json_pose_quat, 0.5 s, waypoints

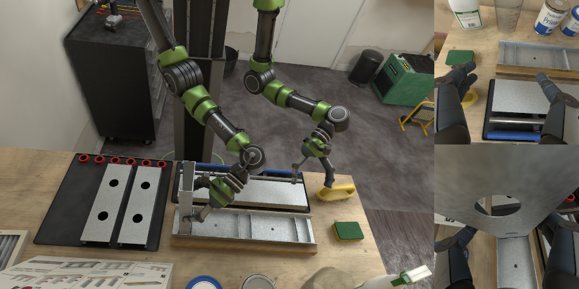R 624 -19 1091, -2 -77 -64, -100 8 -6, 85, tips 0 -49 145, 12 52 147, -12 54 147. L 526 400 1071, 74 -5 -67, -7 -100 1, 102, tips 0 61 146, 12 -59 147, -12 -59 147. Base. Camera 984 -19 1801, -64 10 -76, 4 99 10
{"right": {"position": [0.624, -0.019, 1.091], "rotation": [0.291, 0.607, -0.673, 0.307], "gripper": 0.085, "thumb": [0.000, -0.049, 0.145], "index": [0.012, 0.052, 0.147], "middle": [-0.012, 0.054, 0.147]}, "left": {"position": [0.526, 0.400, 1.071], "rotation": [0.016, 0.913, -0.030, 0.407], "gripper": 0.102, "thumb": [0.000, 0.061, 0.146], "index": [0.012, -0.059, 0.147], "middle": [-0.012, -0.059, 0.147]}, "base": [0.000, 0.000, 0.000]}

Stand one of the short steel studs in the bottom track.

{"right": {"position": [0.624, -0.019, 1.090], "rotation": [0.292, 0.607, -0.673, 0.306], "gripper": 0.108, "thumb": [0.000, -0.066, 0.145], "index": [0.012, 0.066, 0.147], "middle": [-0.012, 0.067, 0.147]}, "left": {"rotation": [0.016, 0.913, -0.030, 0.406], "index": [0.012, -0.060, 0.147], "middle": [-0.012, -0.060, 0.147]}}
